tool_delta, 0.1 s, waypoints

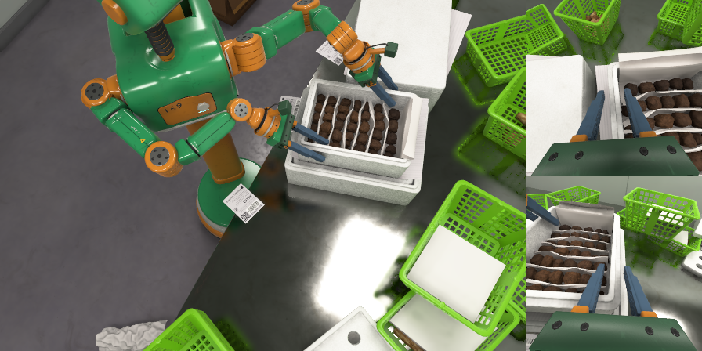R 59 830 431, 82 52 -22, -26 0 -97, 36. L 248 831 581, 61 78 -16, -27 1 -96, 36. Camera 1011, -9 91 40, 99 10 0

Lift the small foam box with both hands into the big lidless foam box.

R514501488500500500500 L512501483500500500500
